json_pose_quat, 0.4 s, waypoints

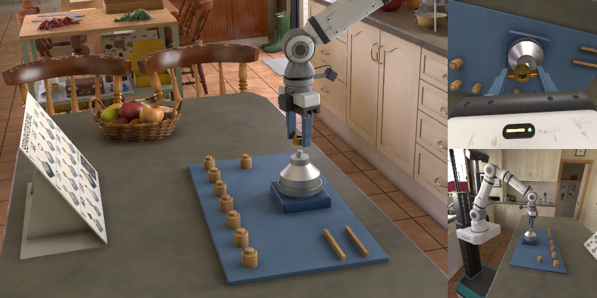R 559 92 1074, 0 0 -100, -58 81 0, 53. Base. Camera 490 1556 1646, 16 -91 -38, -99 -15 -5
{"arm": {"position": [0.559, 0.092, 1.074], "rotation": [0.001, -0.305, 0.952, -0.002], "gripper": 0.053}, "base": [0.000, 0.000, 0.000]}

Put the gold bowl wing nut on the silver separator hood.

{"arm": {"position": [0.558, 0.102, 1.069], "rotation": [0.001, -0.313, 0.950, -0.002], "gripper": 0.043}}
